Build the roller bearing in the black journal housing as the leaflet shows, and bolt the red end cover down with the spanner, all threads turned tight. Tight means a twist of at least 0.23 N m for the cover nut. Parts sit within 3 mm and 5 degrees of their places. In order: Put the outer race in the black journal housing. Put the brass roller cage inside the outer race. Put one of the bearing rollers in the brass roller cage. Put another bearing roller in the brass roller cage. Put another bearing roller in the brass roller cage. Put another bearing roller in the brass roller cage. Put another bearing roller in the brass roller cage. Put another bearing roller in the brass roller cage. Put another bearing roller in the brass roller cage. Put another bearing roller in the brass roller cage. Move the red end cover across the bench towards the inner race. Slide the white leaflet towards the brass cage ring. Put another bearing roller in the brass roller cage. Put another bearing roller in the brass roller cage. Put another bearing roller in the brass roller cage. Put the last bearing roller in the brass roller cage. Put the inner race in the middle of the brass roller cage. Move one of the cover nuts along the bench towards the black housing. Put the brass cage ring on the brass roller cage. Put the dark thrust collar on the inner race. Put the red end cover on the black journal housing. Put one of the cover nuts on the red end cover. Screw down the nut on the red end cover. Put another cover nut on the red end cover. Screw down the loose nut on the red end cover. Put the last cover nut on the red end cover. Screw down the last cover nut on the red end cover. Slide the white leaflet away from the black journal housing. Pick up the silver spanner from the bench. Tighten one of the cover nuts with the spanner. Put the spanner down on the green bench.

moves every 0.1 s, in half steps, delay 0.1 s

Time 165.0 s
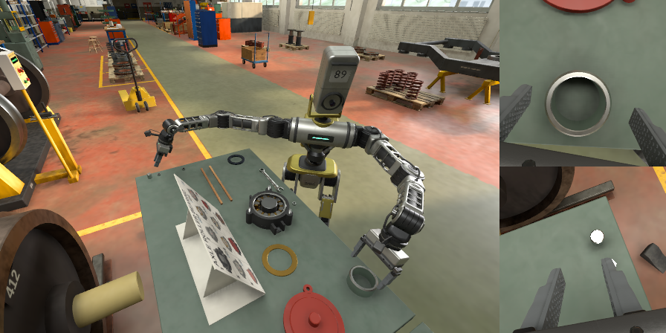C535 R375668500452587488475500597040e462628543 L592672353471595489467500594103e646630419

R478536509499512503500
R494544501
R501534497
R501518497
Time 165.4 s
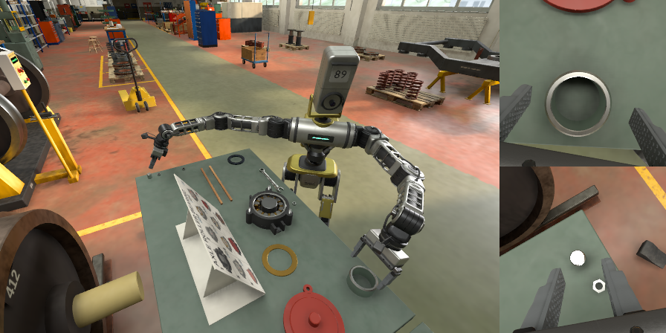C535 R370676502450586491484500599040e462628541 L592672353471595489467500594103e646630419

hold
hold
R500500500
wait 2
R494504496
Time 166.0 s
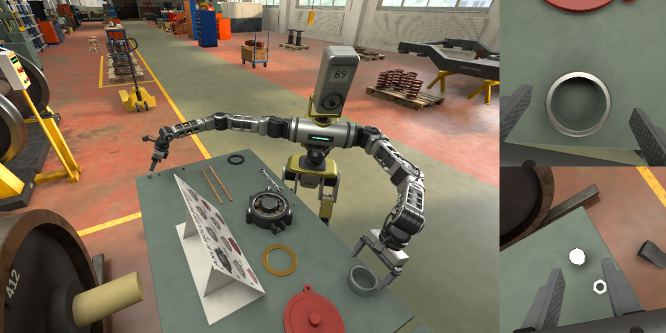C535 R370677502449586491483500599040e462628541 L592672353471595489467500594103e646630419

R487510493
R483522489
R480532488
R487536493
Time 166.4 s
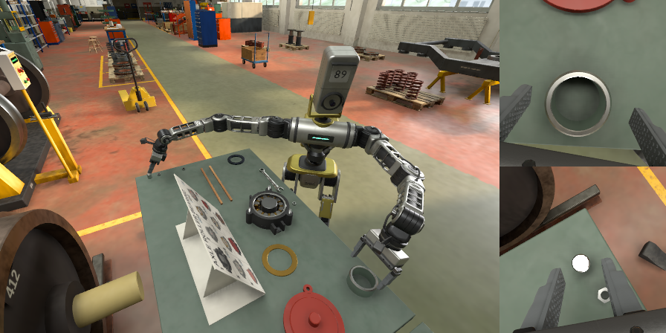C535 R367682500449586491483500599040e460628534 L592672353471595489467500594103e646630419

R496534497
R498524501
R500514500
hold
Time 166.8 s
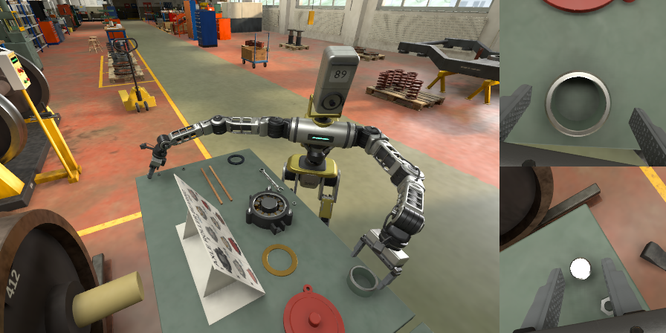C535 R366687499449586491483500599040e460629532 L592672353471595489467500594103e646630419

R500502500502500499478
R500500500
R500500500500500500500
R500500500
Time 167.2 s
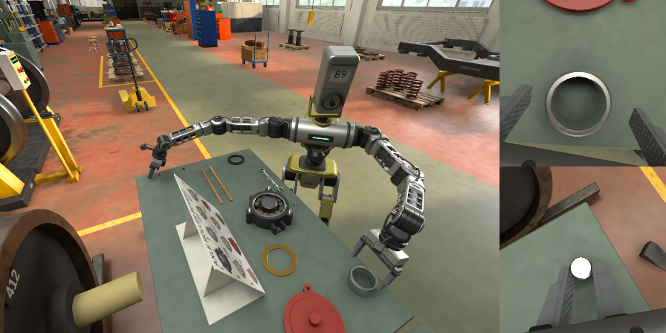C535 R366688499450586492483500599021e460629531 L592672353471595489467500594103e646630419

R500498500
R500490500
R500478500
R500448500
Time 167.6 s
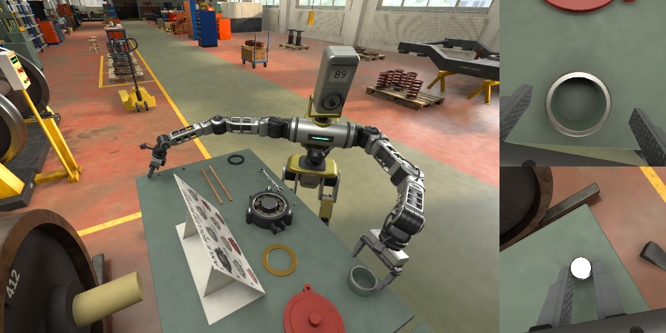C535 R366685499450586492483500599021e460629532 L592672353471595489467500594103e646630419

R501420497
R507410496
R519416493
R545440479
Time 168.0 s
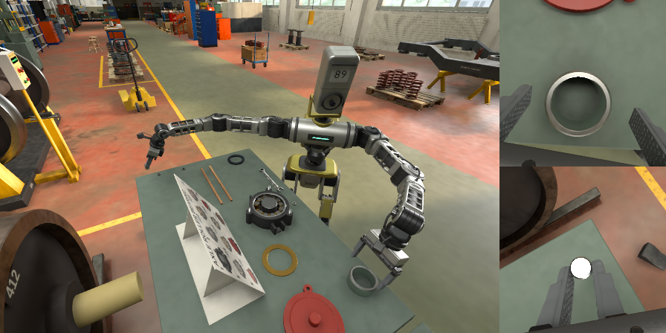C535 R368667498450586491483500599021e460627535 L592672353471595489467500594103e646630419

R571468464
R594488452
R610498446e513514543 Le498500501
R615502443e513512529
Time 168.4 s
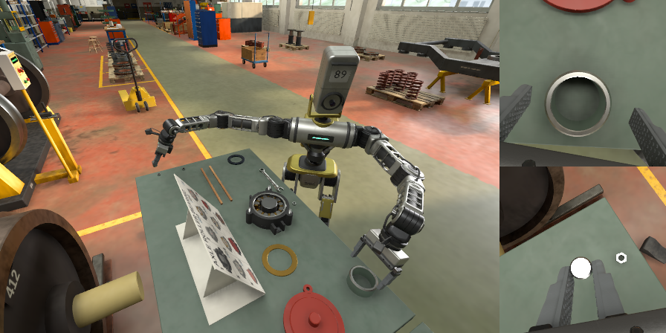C535 R388662489449585492484500599021e463629546 L592672353471595490467500594103e645630419

R615504443e506506517
R617504443e503502505
R617504443
R616504441
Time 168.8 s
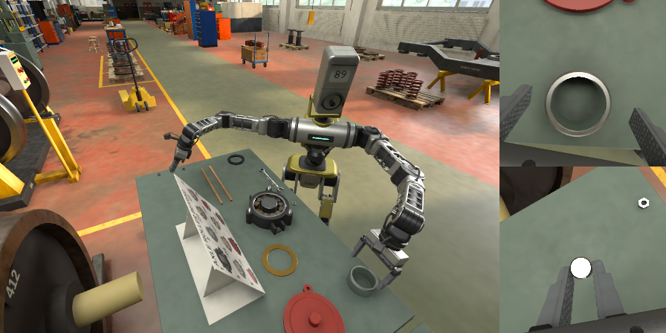C535 R413662477449585491484500599021e464630548 L592672353471595490467500594103e646630419

R617504443
R617504443501498497500
R617504443
R616504441
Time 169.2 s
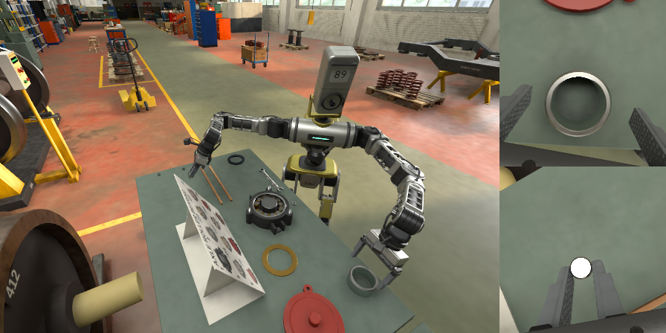C535 R438662464449585491483500599021e462628540 L592672353471595489467500594103e646630419

R617504443501498497500
R617502443
R617502443500496500500e495480402
R615502443e501474396
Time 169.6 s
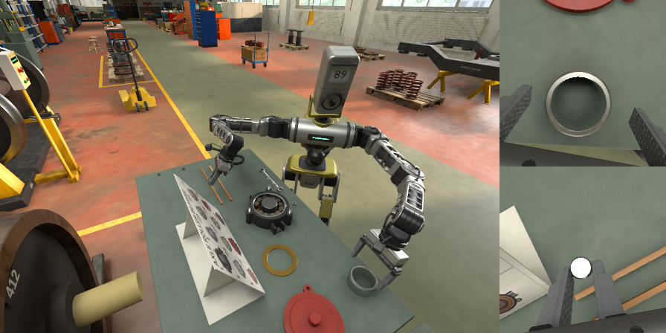C535 R464662452449586490481500598021e459625521 L592672353471595489467500594103e646629419

R613500444
R615500443501498497500e524476380
R615500443e536456385
R611500445499498498500e553438389
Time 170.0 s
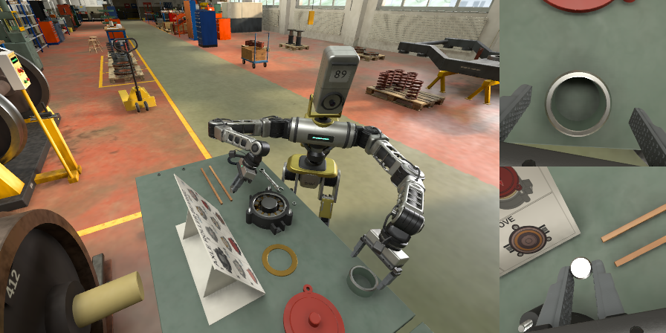C535 R489663439450586490480500598021e464617495 L592672353471595489467500594103e646629419

R602500450500498500500e564430402
R581504461500498500500e557442428
R555512472e543464453
R527526486e522494473
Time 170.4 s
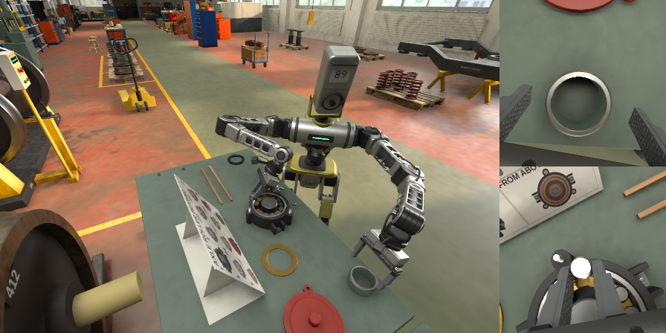C535 R507664431450586489479500598021e477605478 L592672353471595489467500594103e646630419

R509538495e503508489
R502532499
R500518500
hold
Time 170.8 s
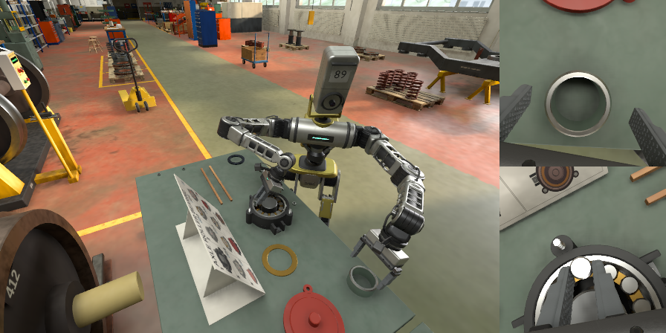C535 R508670430450586489479500598021e478607476 L592672353471595489467500594103e646630419

R500502500
hold
hold
R503506501500498500500
R505512502
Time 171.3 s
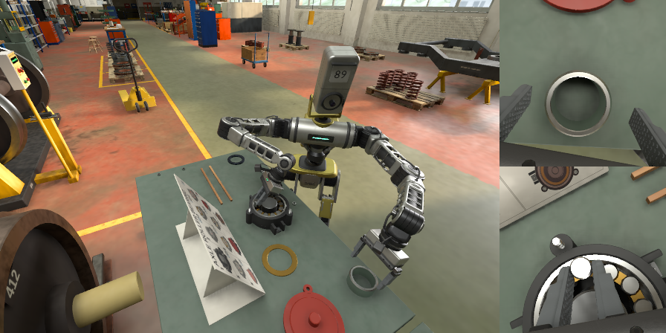C535 R508671430450586489478500598021e478608476 L592672353471595489467500594103e646630419

R503520501
R500526500498500501500
R500524500
R502518499
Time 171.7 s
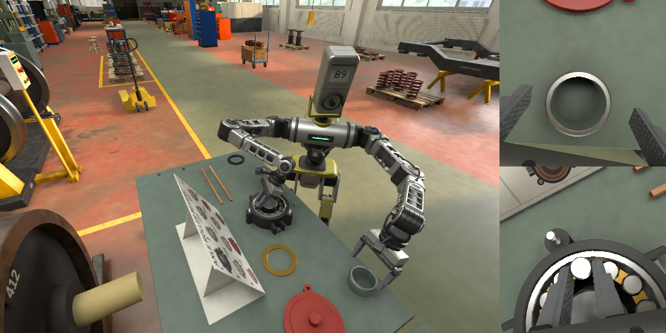C535 R509676430450586488478500598021e478610475 L592672353471595489467500594103e646630419

hold
hold
hold
R499500498500500500510 L502504499
R499498498500500500507 L502510499
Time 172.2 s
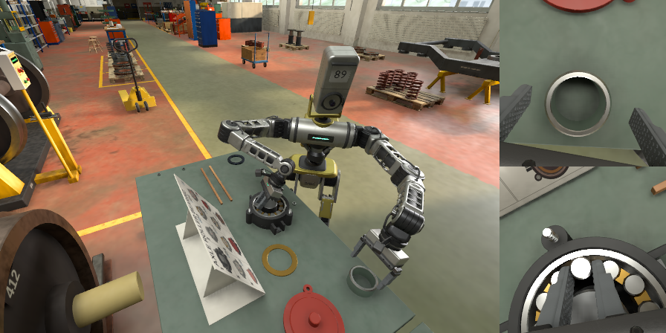C535 R509677430450586488478500598021e478610474 L592672353471595489467500594103e646630419

R500490500 L502524499
R501476502 L503536501
R500458500 L503540501
R495450503 L502538499
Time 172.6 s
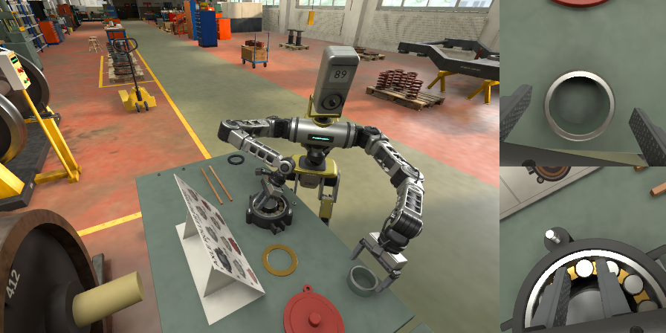C535 R509673430450586488478500598028e478608476 L592678353471595490467500594103e647633420

R481464512 L500528500
R461484525500502500504 L498514501
R432496539501506497500 L500506500
R408500554501508497500 L500502500500500500475
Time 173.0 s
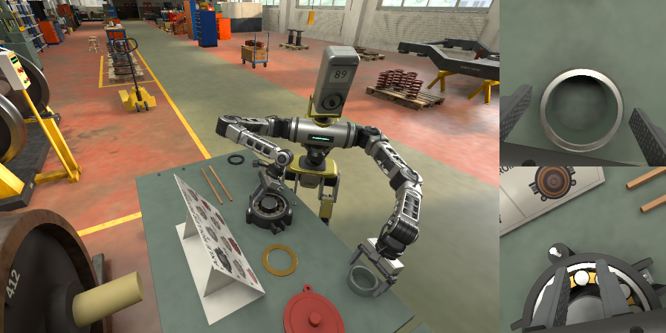C535 R502667434450586489479501598032e471608485 L592683353471595490467500594103e647635420

R396502560499508498500e444524614
R393502564499508498500e456530619
R393500564501508497500
R391500565501508497500
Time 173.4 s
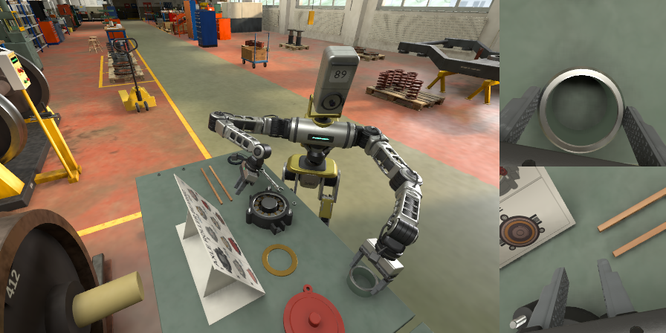C535 R480667447452587492485501599032e461615512 L592683353471595490467500594087e646635420

R391500565501508497500
R391500565501508497500 L500498500
R391500565501510497500 L500490500
R391500565502510499500 L500476500
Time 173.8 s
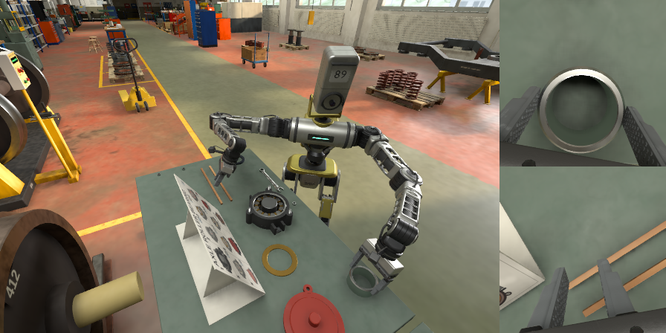C535 R455667461454589495491501600032e461627535 L592683353471595490467500594087e647635420

R391500565500508500500 L500442500
R390500565499508498500e519538555 L498412501
R390500565501508497500e516534535 L495396507
R391500565501508497500 L486404516
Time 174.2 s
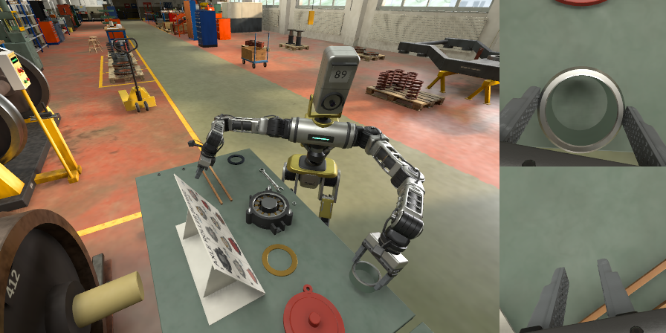C535 R431667476456590498498501600032e464636547 L592670353471595490467500594087e646627419

R391500565500508500500 L465434538500502500500
R391500565500510500500 L444466562500504500500
R391498563501510497500 L428484579500506500500
R390498561501508497500e494494483 L420492590501506502500
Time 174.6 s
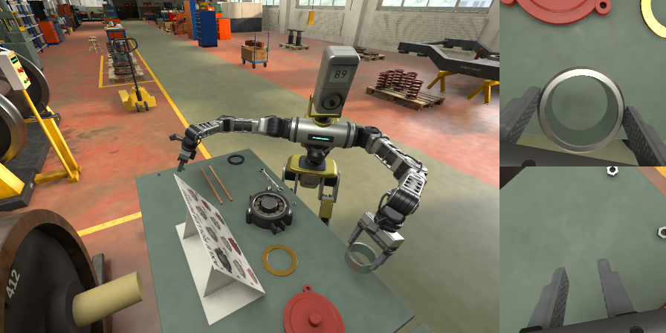C535 R407668490458591501504501600032e465636549 L583659363471595490468500595087e647625420

R391498560500506500500 L414496596501506502500
R397498557500508500500 L414496596500506500500
R416504547 L417496597500508500500
R439512534501504502500 L416496595
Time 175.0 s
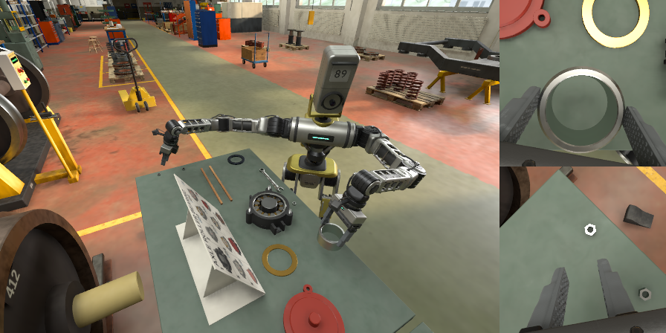C535 R384668503460592504510500599032e463632543 L564658384471595491473500596087e642625419

R466526517 L416496595501506502500
R486540503 L416496595500508500500
R495540498 L416496595500506500500
R497528499 L416494595501506502500
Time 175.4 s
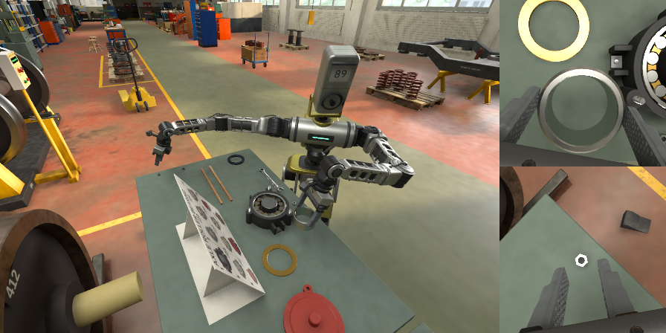C535 R378675507460591505511500599032e462631541 L545659405471595493477500597087e629624420

R502512499 L418494594501506502500
R502504499 L421494592498506501500
R500500500 L429496581498506501500
L442498566
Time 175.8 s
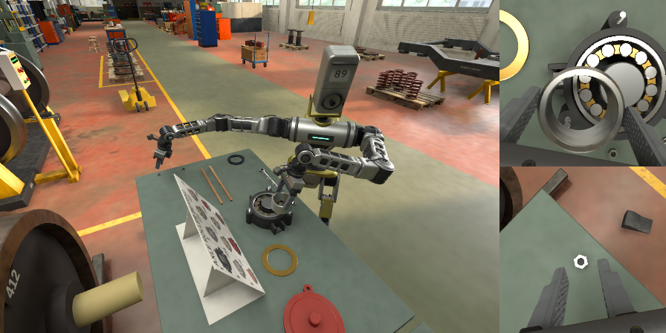C535 R378678507459591505511500599032e462631542 L527658425470595494482500598087e612622425

L465506541500502500500
L483514520500502500500
L496518505e498518501
L501516502
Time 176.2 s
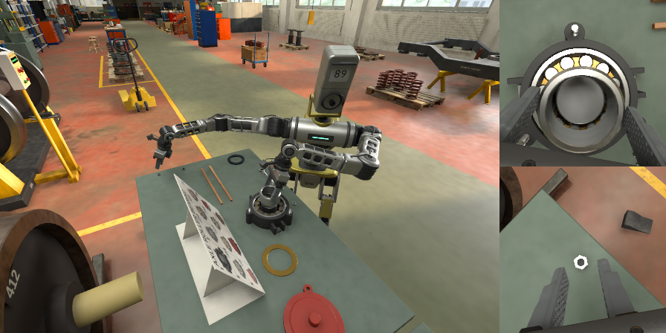C535 R378678507459591505511500599032e462631541 L520661433470595495483500599087e607624428

hold
L502498499
hold
hold
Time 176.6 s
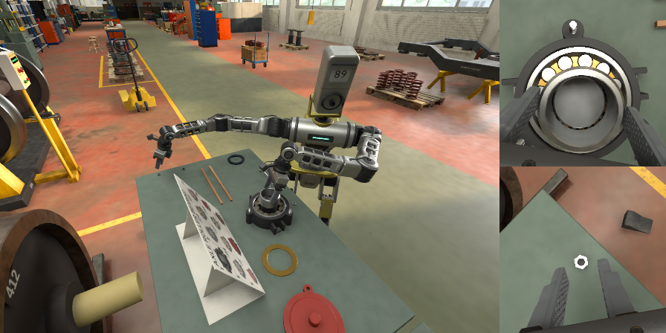C535 R378678507459591505511500599032e462631541 L520664433470595495483500599087e607625428

hold
L501500502
L503502501
L503506501
L503506501
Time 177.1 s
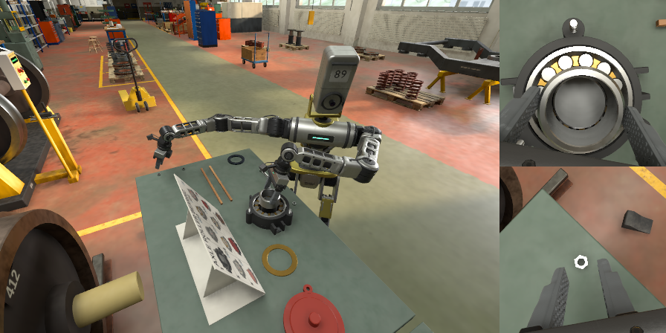C535 R378678507459591505511500599032e462631541 L520665433470595495483500599087e607626428

L501506502
L500506500
L500508500
L500508500
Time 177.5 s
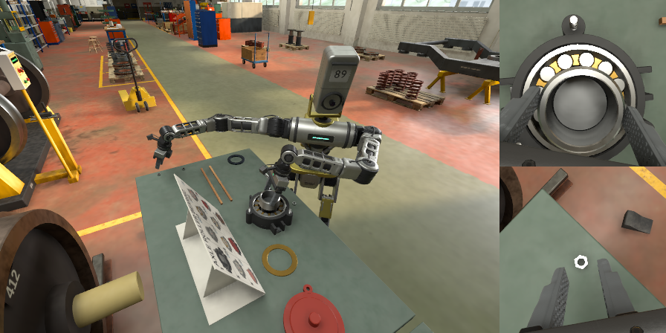C535 R378678507459591505511500599032e462631541 L520667433470595495483500599087e608627427

L500506500
L500506500
L500506500
L500508500
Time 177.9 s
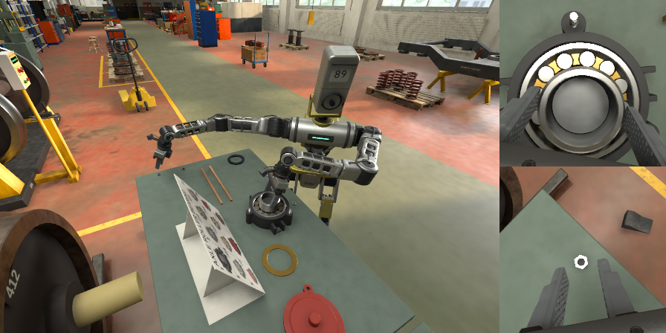C535 R378678507459591505511500599032e462631541 L520670433470595495483500599087e608629427

L500508500
L500506500
L503508501
L503512501
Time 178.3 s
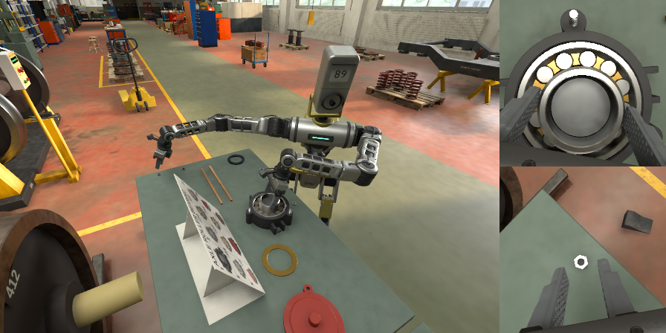C535 R378678507459591505511500599032e462631541 L520672433470595495483500599087e608630427

L500510500
L500506500
L500506500
L500508500
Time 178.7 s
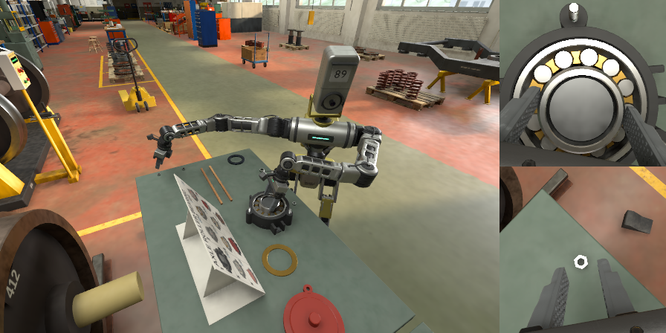C535 R378678507459591505511500599032e462631541 L520675433470595495483500599087e608631427

L500508500
L500508500
L500506500
L500504500
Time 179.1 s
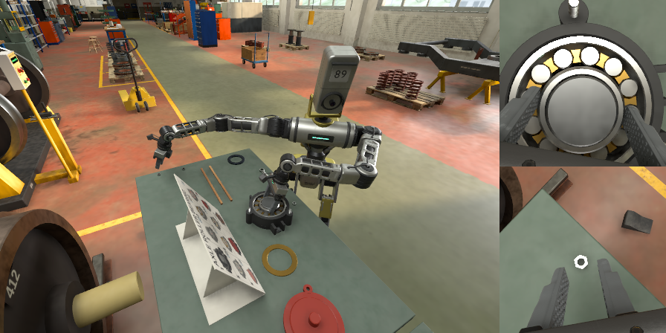C535 R378678507459591505511500599032e462631541 L520677433470595495483500599087e608633427

L500500500
hold
hold
R496506500499500498500 L500500500501500502510
R490512498 L500500500501500502509
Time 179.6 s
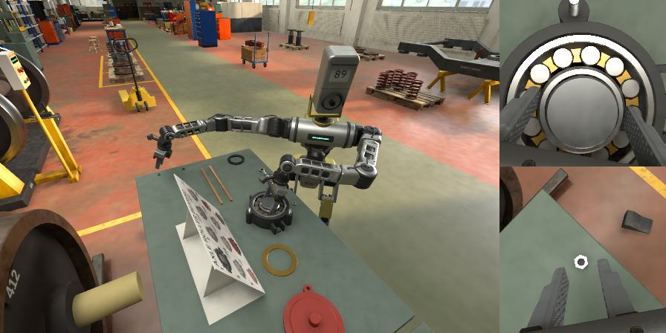C535 R378678507460591504511500599032e462631541 L520678433470595495483500599088e608633427

R484528495
R479540495500502500500 L500500500
R486544498 L500490500
R496542500 L500476500
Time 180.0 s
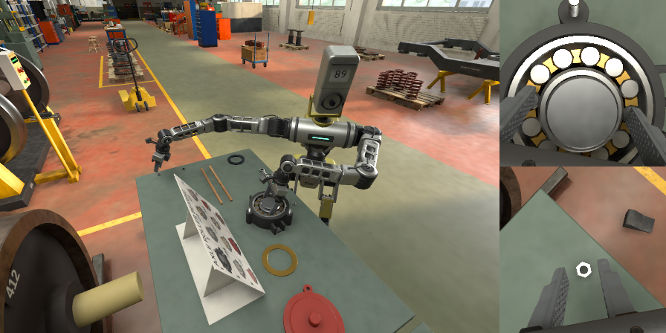C535 R374685506460592505512500599032e460628535 L520677433469595495483500599096e608632427

R500532500 L503460501
R500516500 L506450499
R500506500 L523464497501496497500
L546482492503492496500
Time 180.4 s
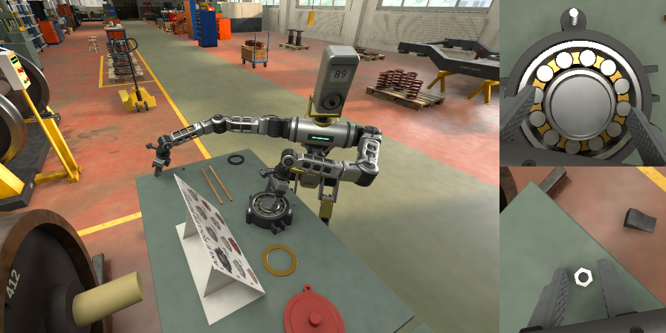C535 R374691506460592505512500599032e460628534 L521669433469595495483500599096e610628426

L579494487504488495500
R500498500500500500481 L605496482505484493500
L621498481507482492500
L625498481507482492500
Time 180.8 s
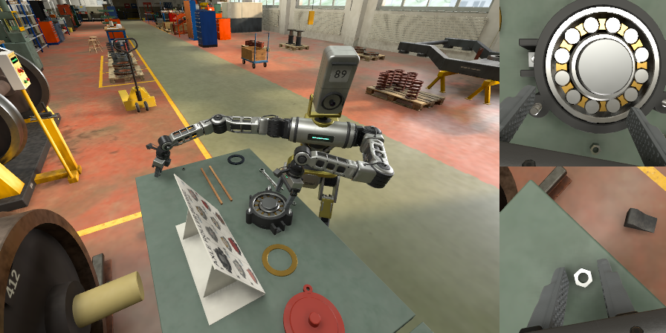C535 R374691506460592505512500599017e460628534 L540667430474596495473498596096e628628421

L627498480506482490500
L629498479506482490500
L629498479506480490500
R502498499 L630496481505480488500
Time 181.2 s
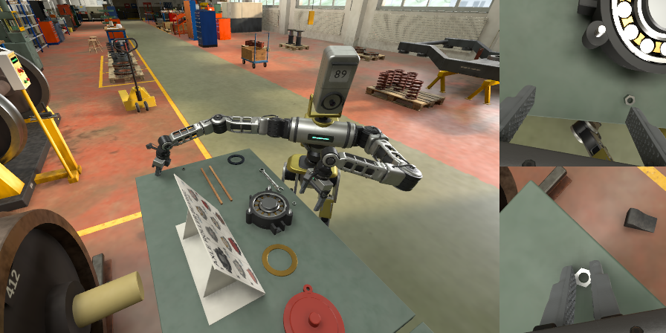C535 R374691506460592505512500599017e460628534 L568666426480598496459495591096e652629420

R500490500 L630496481505482488500
R500476500 L629496479505482488500
R499452498 L629498479505482488500
R505436497500498500500 L629498479505482488500
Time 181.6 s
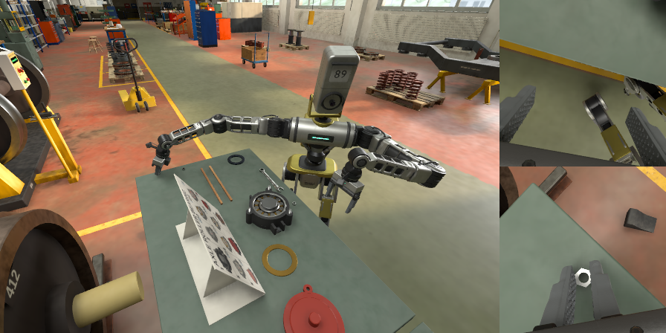C535 R374687506460592505512500599017e460628535 L596665421488599497446496584096e676629428

R522444491500494500500 L629496479505480488500
R542466481500490500500 L623496482505482488500
R569484467500484500500 L606498484503484489500
R591494458500480500500 L586498488502488490500
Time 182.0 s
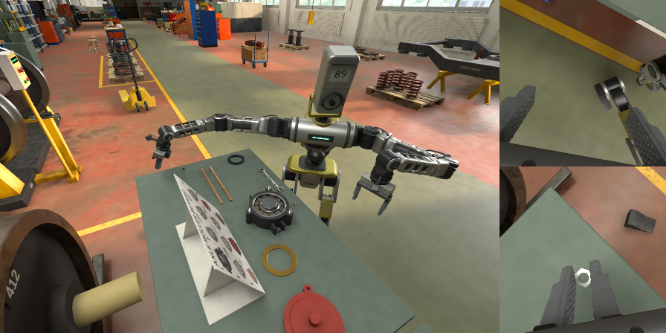C535 R381677503460592502506501600017e463632544 L624665417496600499435498576096e694628441

R605500451502476499500 L556498491502492495500
R614502446501474497500e521526541 L527500495501496497500
R618502444499474498500e520526535 L510500497
R616504445499474498500
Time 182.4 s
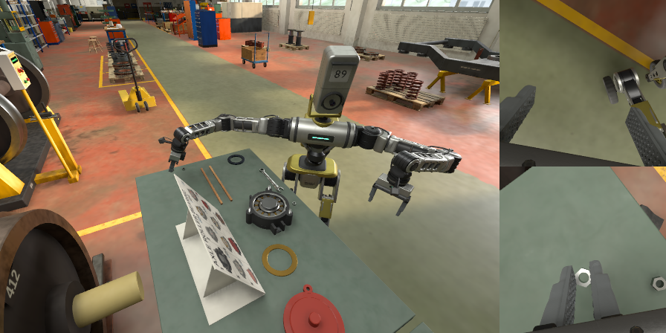C535 R404676492459591495488500599017e468638554 L634664416499600500431499572096e698628445

R605506451501474497500
R589514459501478497500
R561532473500486496500
R531550486498494496500e504510503
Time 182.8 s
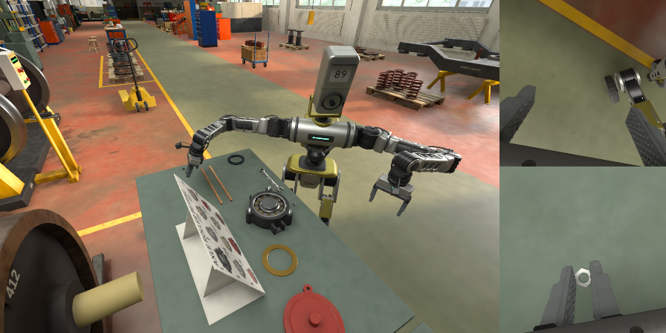C535 R425678482461591488471500596017e469638557 L634664416499600500431499572096e698628445

R512558494499498498500
R504554498
R500536500
R500518500
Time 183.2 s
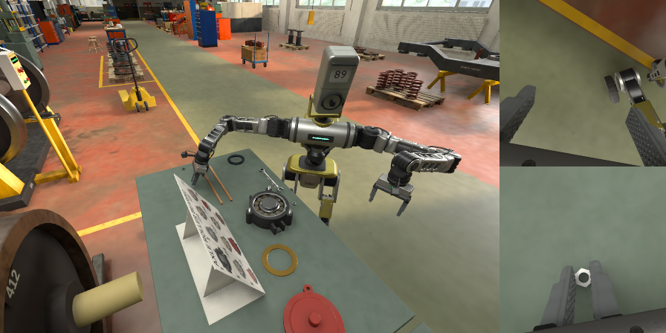C535 R428689481462592488470500595017e470639557 L634664416499600500431500572096e698628445

hold
hold
hold
R500500500500500500510
hold
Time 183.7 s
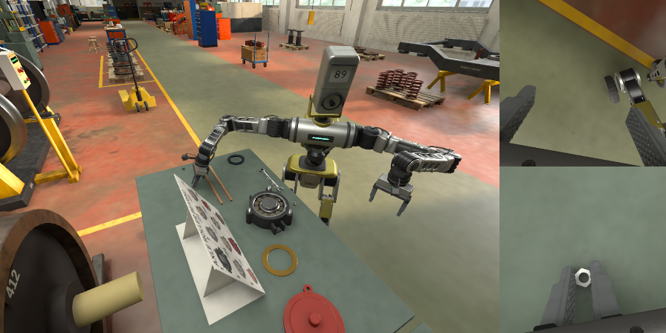C535 R428690481462592488470500595017e470639557 L634664416499600500431500572096e698628445

hold
hold
R500496500
R500486500
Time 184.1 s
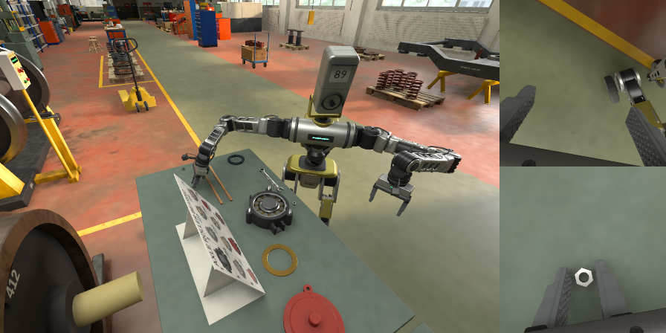C535 R428690481462592488470500595027e470639557 L634664416499600500431500572096e698628445

R500466500
R500438500
R502418499e496502493
R504414498500498500500e493500486
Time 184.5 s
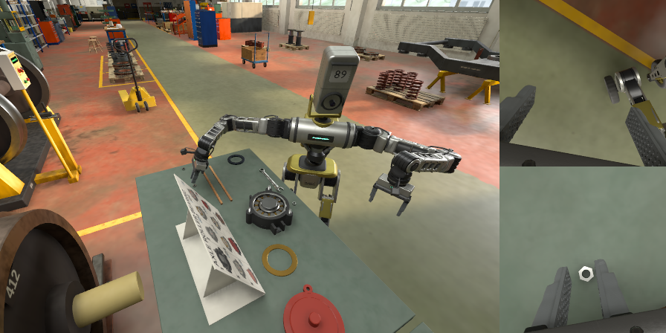C535 R428678481462592487470501595027e469639557 L634664416499600500431500572096e698628445

R515430494504494498500e490492485
R538458483507486496500e488490481
R567478468509476495500e487486480
R593490457512468494500e484482468
